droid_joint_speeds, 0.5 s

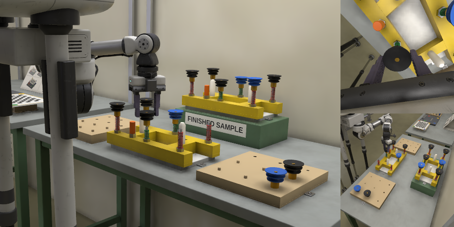R joints -74 99 69 137 68 97 47, 543 20 119, 0 0 -100, 92 -39 0, 55. Torso joints 617. Base. Camera -397 -976 407, 71 67 -21, 69 -72 2

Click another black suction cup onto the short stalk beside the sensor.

[-0.01, -0.04, 0.08, 0.03, 0.08, -0.03, -0.01, 0.61, 0.000, 0.000, 0.000, 0.000]
